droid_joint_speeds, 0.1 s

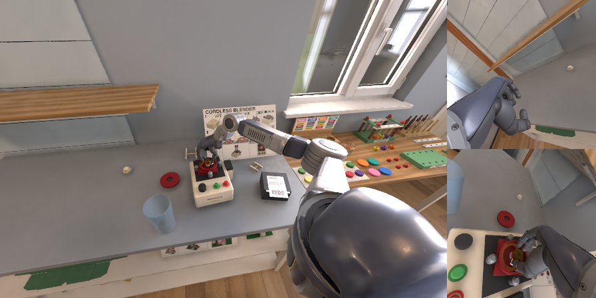R joints 56 79 -85 73 94 -58 -26, 594 -276 152, 0 0 -100, 78 62 0, 29, tips 14 25 124, 24 69 125, 6 68 125, -9 41 59, -22 41 53. L joints 69 66 -47 121 50 -91 29, 481 318 333, 34 3 -94, -94 -8 -34, 15, tips 17 -25 106, 17 -68 108, 6 -44 74, -10 -40 66, -21 -39 59. Torso joints 603. Base. Head -33 39. Camera 105 -46 655, 65 -42 -64, -54 -84 0

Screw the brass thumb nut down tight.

[0.01, 0.01, 0.01, -0.01, 0.01, -0.02, -0.02, 0.69, 0.009, 0.002, 0.000, 0.000, 0.000, 0.000, 0.000, 0.000, 0.000, 0.001, -0.004, 0.034, 0.012, -0.026, 0.027, 0.00, 0.00, 0.00, 0.00, 0.00, 0.00, 0.00, 0.84, 0.000, 0.000, 0.000, 0.000, 0.000, 0.000, 0.000, 0.000, 0.000, 0.000, 0.000, 0.000, 0.000, 0.000, 0.000, 0.000, 0.000, 0.000, 0.00, 0.00, 0.00]
